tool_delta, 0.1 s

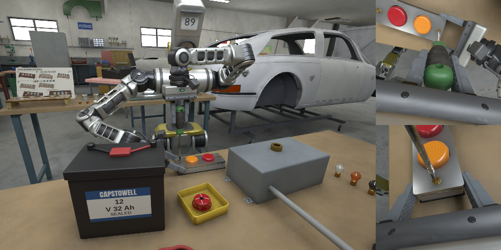R -26 398 661, 80 54 24, 29 0 -96, 71. L -25 215 664, 1 100 0, -93 1 -37, 34. Base. Camera 426, 1 34 94, 100 -2 0

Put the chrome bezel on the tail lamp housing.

R500500500500500500489 L501501500500499443468 B500500500
